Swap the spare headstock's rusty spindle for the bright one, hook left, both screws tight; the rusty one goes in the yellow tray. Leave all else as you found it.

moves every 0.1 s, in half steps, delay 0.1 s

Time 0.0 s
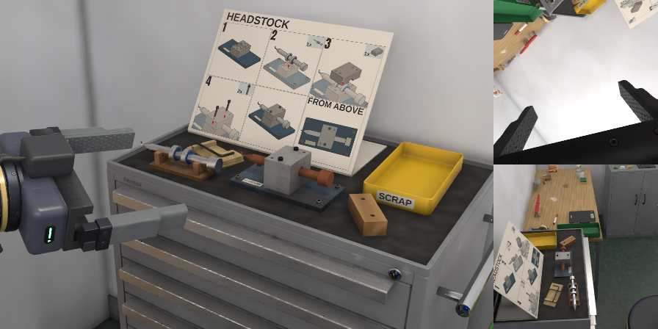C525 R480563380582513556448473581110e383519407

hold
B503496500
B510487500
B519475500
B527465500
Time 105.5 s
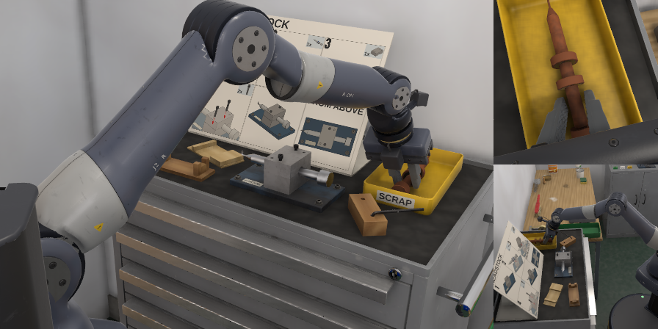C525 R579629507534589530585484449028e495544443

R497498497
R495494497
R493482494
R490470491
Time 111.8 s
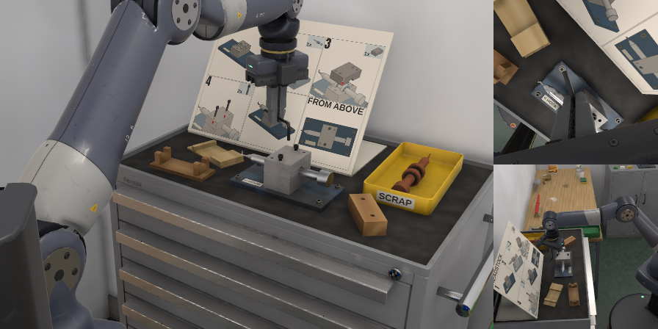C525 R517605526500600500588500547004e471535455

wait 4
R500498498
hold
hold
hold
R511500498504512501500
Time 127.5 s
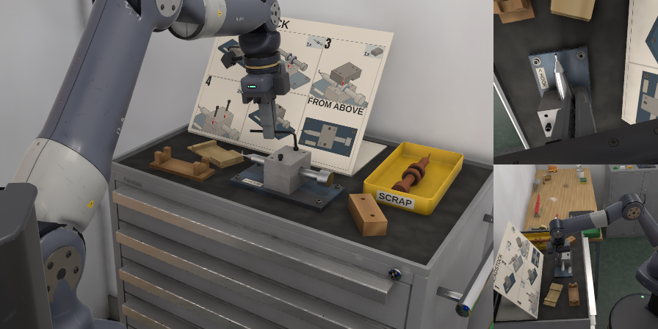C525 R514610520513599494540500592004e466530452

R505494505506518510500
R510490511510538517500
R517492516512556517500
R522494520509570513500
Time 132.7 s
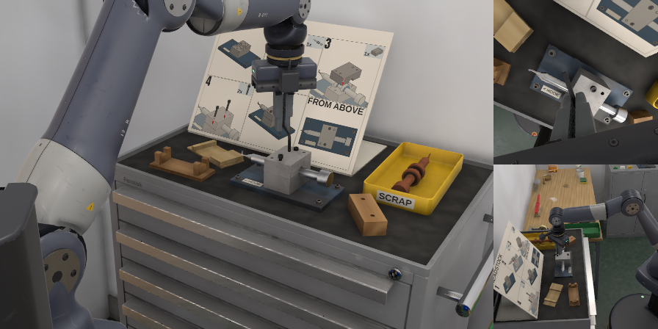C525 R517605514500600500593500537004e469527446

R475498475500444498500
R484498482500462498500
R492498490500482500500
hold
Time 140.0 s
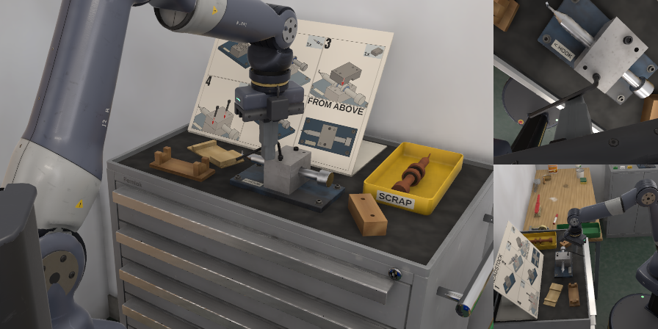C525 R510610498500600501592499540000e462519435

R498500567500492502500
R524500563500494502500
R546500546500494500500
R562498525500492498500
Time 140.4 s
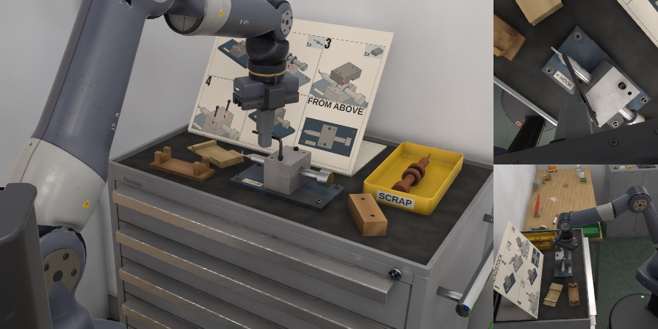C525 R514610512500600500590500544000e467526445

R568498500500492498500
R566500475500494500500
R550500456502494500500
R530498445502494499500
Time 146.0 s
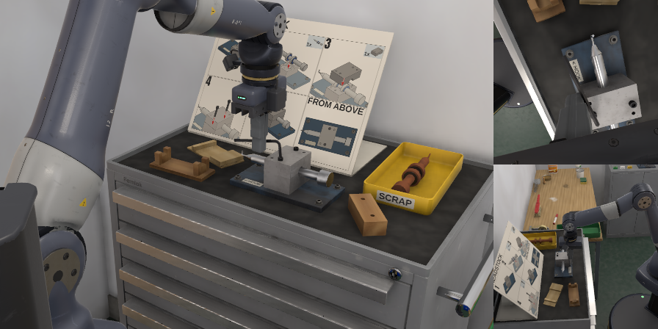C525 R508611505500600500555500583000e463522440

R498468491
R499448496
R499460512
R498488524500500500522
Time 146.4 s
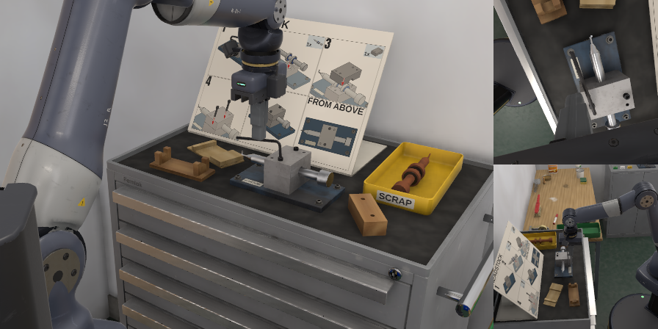C525 R508604505500600500555500583000e462520438

R498502524
R500504516
hold
hold
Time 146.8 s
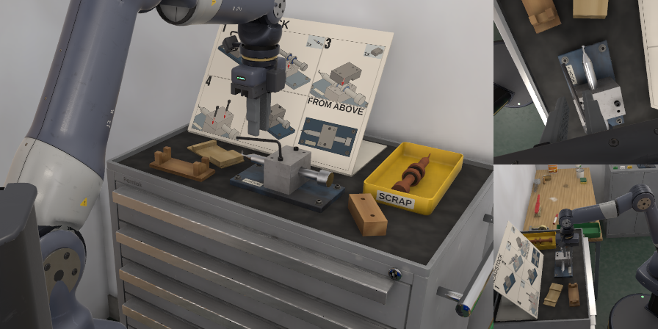C525 R508604510500600500555500583022e463522441

hold
R494508499496494491500
R490516500492490484500
R492520500491492486500
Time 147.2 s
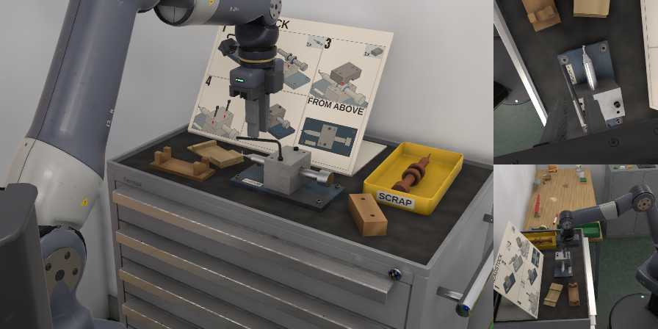C525 R507606510506600497552499585022e461522442

R497522497492494490500
R499522498
R500518498500500498478
hold
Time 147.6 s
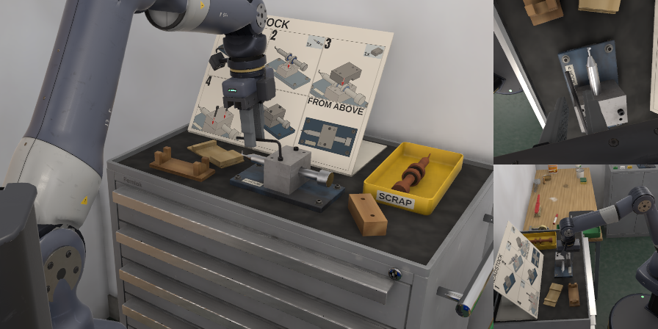C525 R507610510511599494550500587019e461523444

hold
R500498498
hold
hold
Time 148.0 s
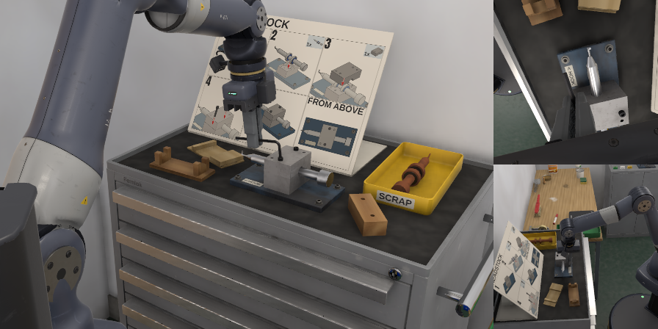C525 R507611509511599494550500587004e461523443

R502498500500504500500
R507494504506518508500
R512492509511538515500
R519492515511556515500
R527496517508570510500
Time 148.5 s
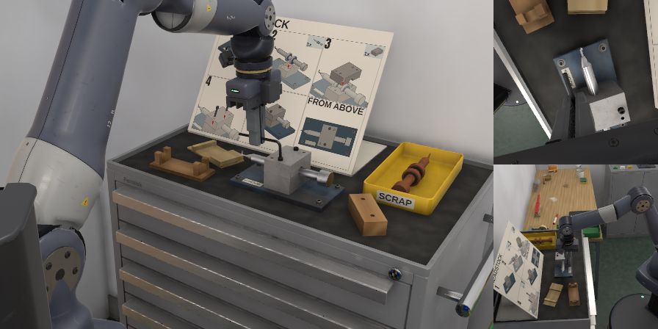C525 R508610511504600497562499578004e463524444

R529498515505578505500
R532500512501578502500
R533502508500580502500
R534502502500578500500
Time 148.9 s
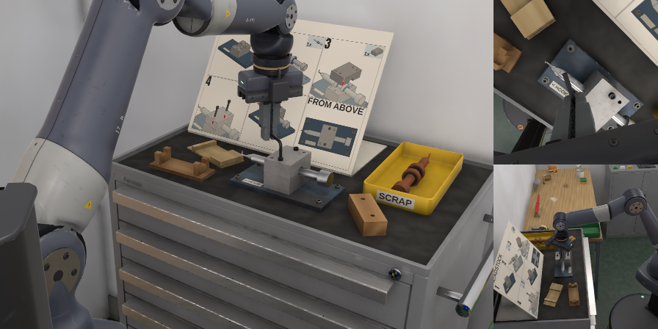C525 R515609515499600500596501526004e469529448

R533500498500578500500
R533500492500578502500
R532500487501580502500
R531500483500578500500
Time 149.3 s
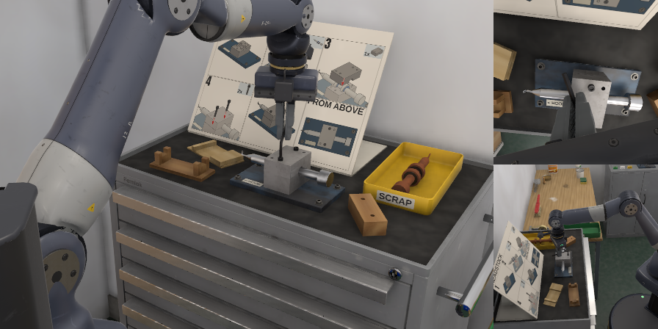C525 R522609515499600500595501468004e473531448

R527500480500572500500
R522500478500566500500
R518500478500562500500
R516500475500560500500
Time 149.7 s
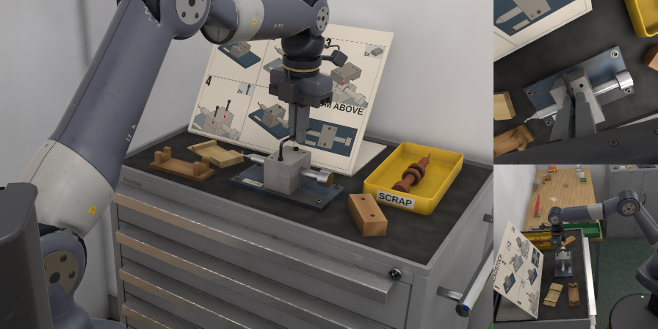C525 R527609512499600500567501426004e475531447

R512500474500560500500
R511500472500562500500
R509500471500562502500
R506500468500560502500
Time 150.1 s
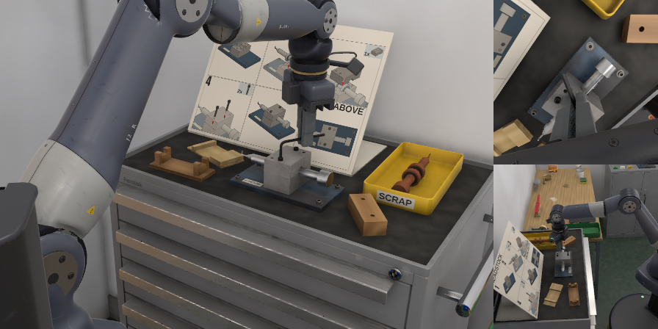C525 R530609507500600501530501405005e475529444

R504500468498560501500
R500500467498564501500
R496500466500564502500
R494500466499562504500
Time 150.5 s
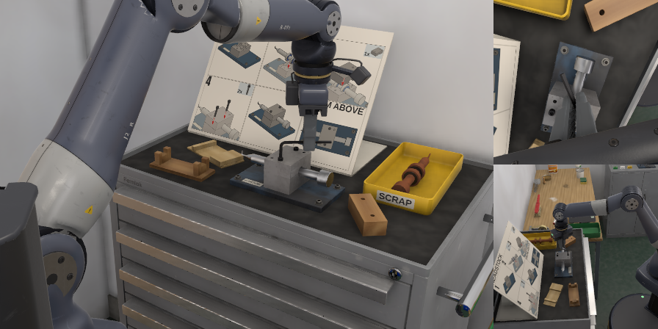C525 R531609503501600501493501400005e474528442

R491500469497554503500
R490500473497542503500
R493500480498526501500
hold
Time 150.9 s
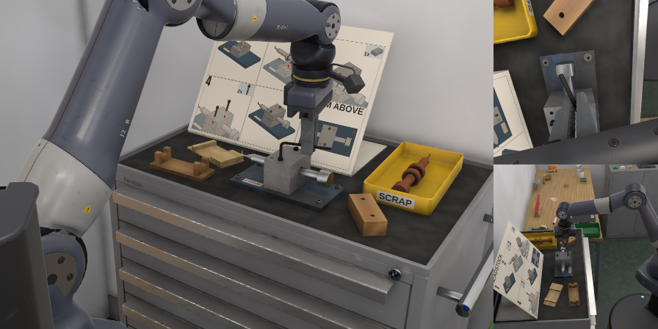C525 R530609499501600502456502410006e473525438

R495500486498506501500
hold
R495500488498504501500
R498500493498494501500
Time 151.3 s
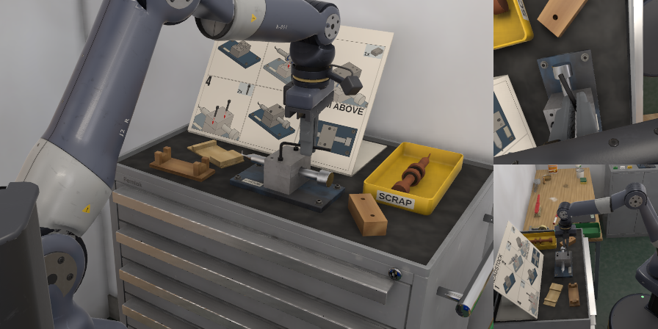C525 R530609498501600502455502411006e473525438

R499500498498482501500
R500498502498476501500
R501498506498478500514
R501498504498486500500
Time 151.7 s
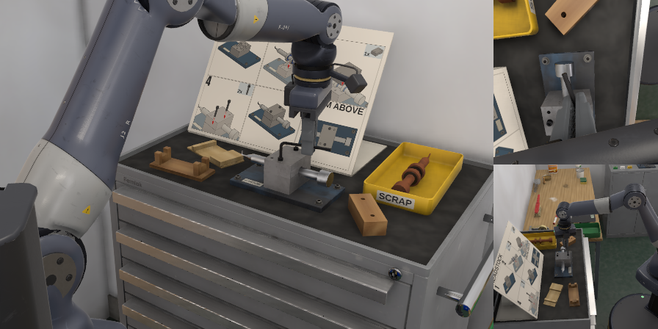C525 R530609499500600500468500405004e473526439

R500498502500494500500
hold
R500498498502500500500
R500498498512500503500
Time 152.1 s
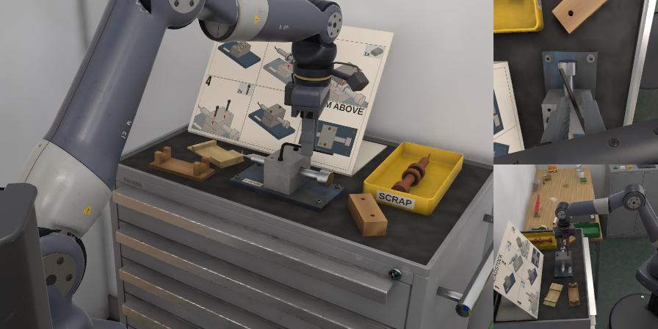C525 R530609499500600501472501404019e474526440

R502498499524500504500
R502496499537502501500
R502492499548502495500
R501488496554504488500
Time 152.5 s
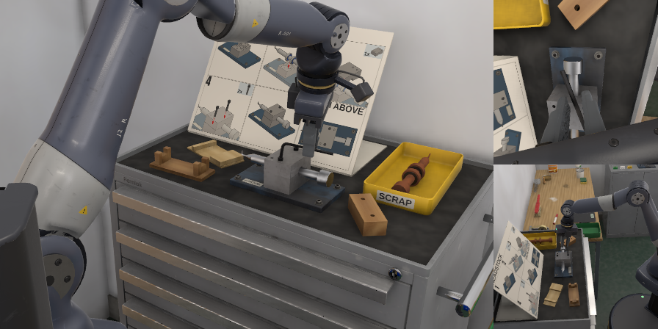C525 R531609500499598522472520406019e473523435

R499490494555504486500
R499492494555504485500
R499494494553506484500
R499496494549506485500
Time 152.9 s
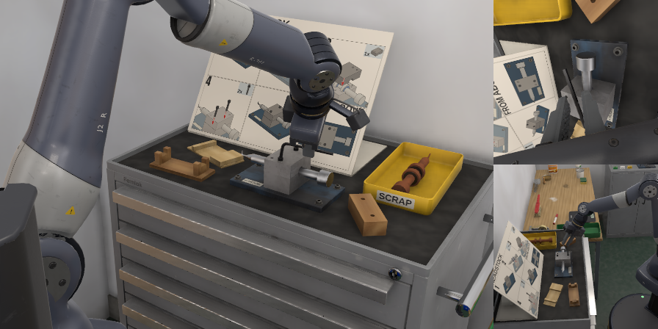C525 R530607499511577563474563427019e465515421

R500498492544504488500
R499498494540504489500
R499498496535504490500
R500498498525502492500
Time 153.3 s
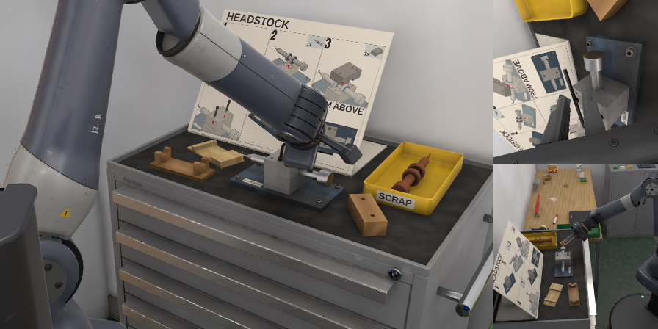C525 R530607498519556581477583448019e466515419

hold
hold
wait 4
R500500502
hold
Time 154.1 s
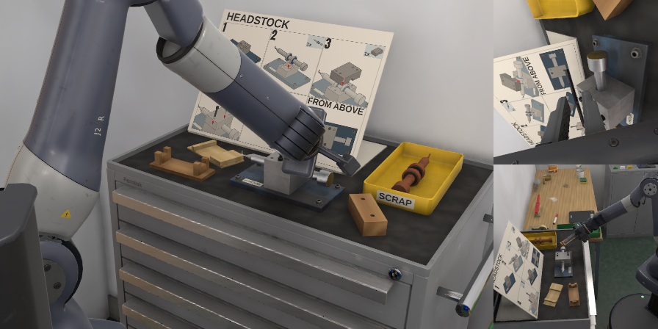C525 R530607498521549585480587455019e468516419

hold
R498498501500498500500
R499502506503492505500
R500506510506488508500
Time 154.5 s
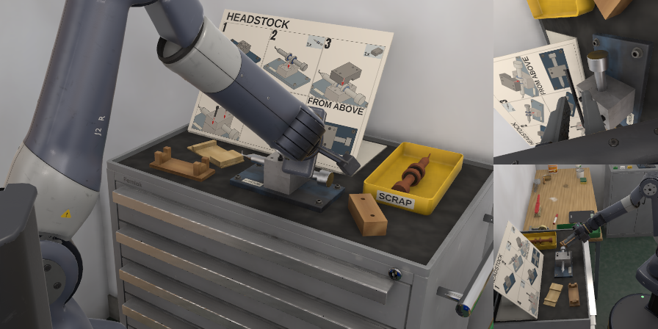C525 R530607498520549585480587455019e468516419

R503508515507490506500
R501508515505494505500
R499504512503496503500
R498502508
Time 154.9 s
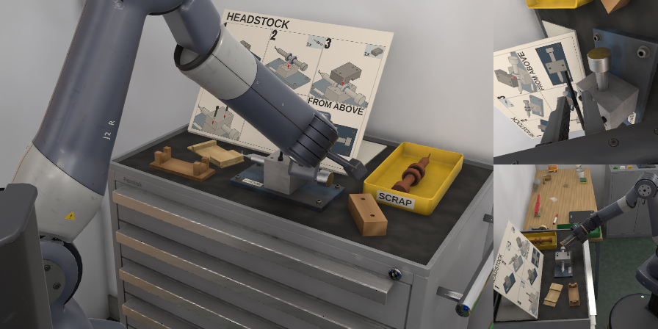C525 R531608501511546588478588457019e474519422

hold
R500500500
R500500498500500500482
hold
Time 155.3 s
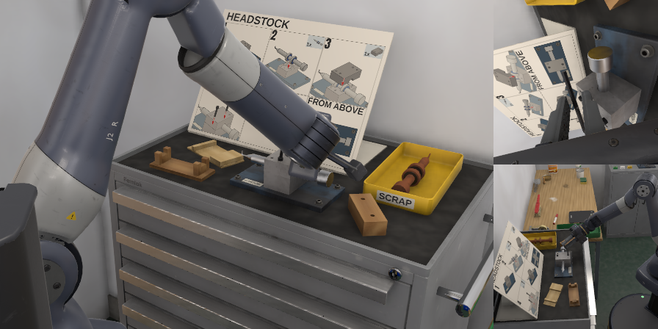C525 R531609502511545589479588458018e474519422

hold
hold
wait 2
R498498500
R498496500
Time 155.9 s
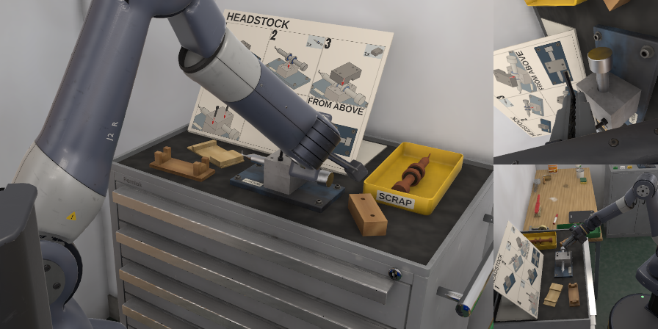C525 R531609502511545589478588458004e474519422

R498492500499500498500
R498486501497500495500
R495478505494496490500
R493472511489492485500
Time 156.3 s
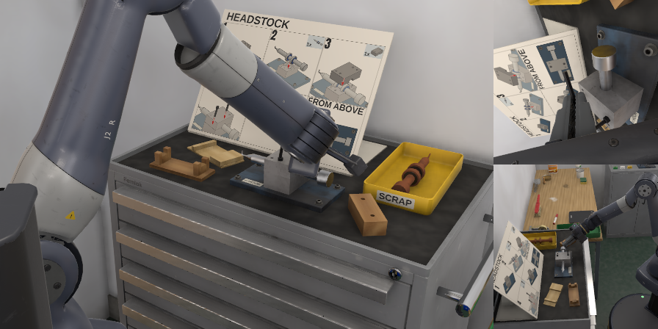C525 R530607502512546588481588456004e473518421

R489476528479476485500
R482482547472460487500
R477492562465448492500
R470500571461440493500
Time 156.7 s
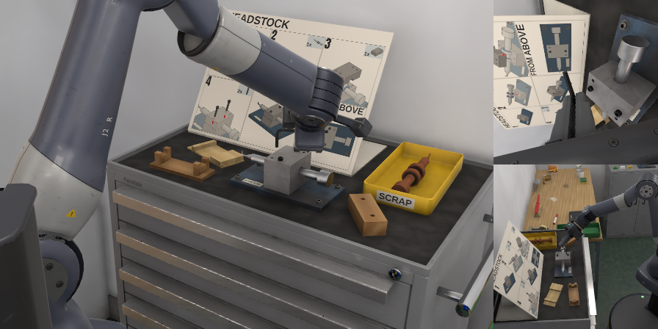C525 R527602512494563577505578437004e472519425

R465508570460438488500
R459512566463438485500
R454514561465438481500
R451518558466436477500
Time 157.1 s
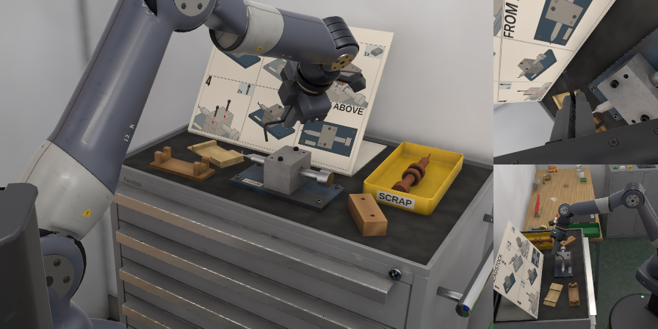C525 R520605525473582551539558429004e477527437

R448522553470438472500
R445522548473438469500
R442524544475436465500
R441524539480436462500
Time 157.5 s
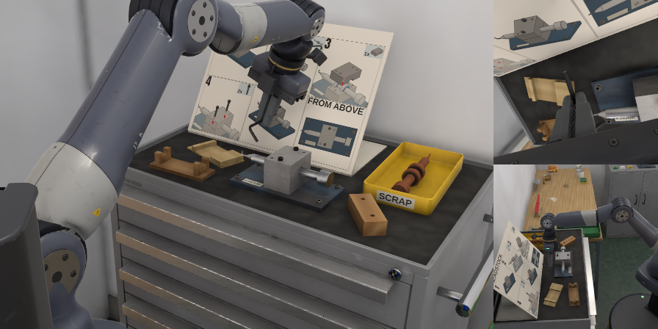C525 R509610536476596517580530448004e476539455

R443524531487438462500
R444524528491438459500
R446526520496438458500
R449524516500438457500
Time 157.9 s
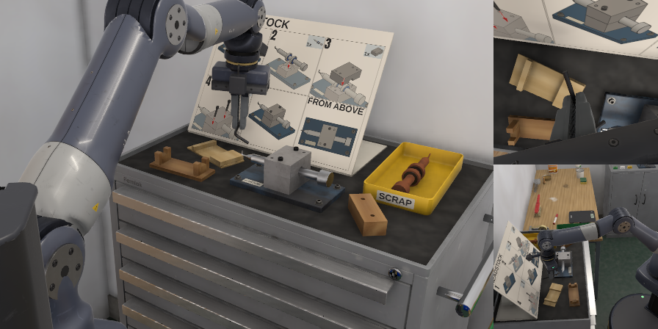C525 R498616544501600501600499490004e466543465

R454522513506438458500
R456524510510438459500
R459524507515440463500
R466522504517444465500
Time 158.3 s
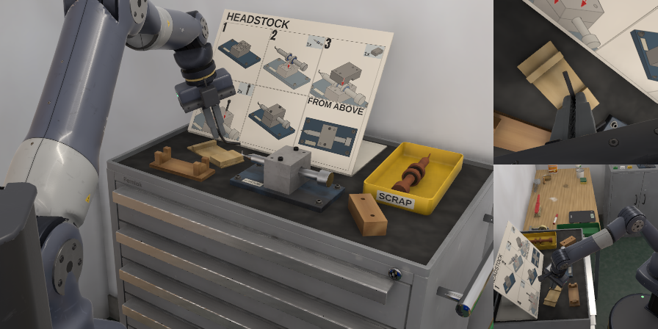C525 R487622547531594516585465540004e450533461

R475514500514456475500
R484510500510472486500
R494504499506486493500
hold
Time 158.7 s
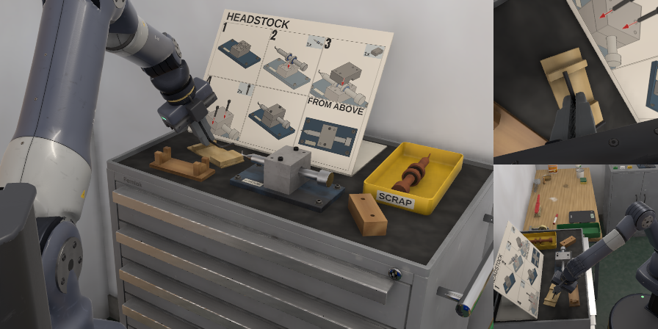C525 R483625547538587531567451555004e447529457

R500498498
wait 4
R503498497
hold
hold
